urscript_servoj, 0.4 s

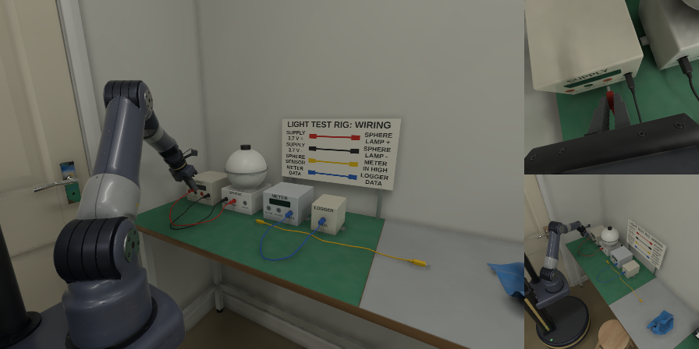R joints -38 45 68 -25 45 52, 592 328 96, 50 0 -87, 0 -100 0, 11. Torso joints 433. Base. Camera -133 -486 412, 82 51 -24, 53 -85 -2
servoj([-0.6606, 0.7775, 1.1946, -0.4441, 0.7890, 0.9129])
rq_move(230)
set_torso([0.433])
set_base([0.000, 0.000, 0.0000])

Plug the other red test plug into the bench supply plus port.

servoj([-0.6535, 0.8395, 1.1916, -0.4722, 0.7300, 0.9559])
rq_move(255)
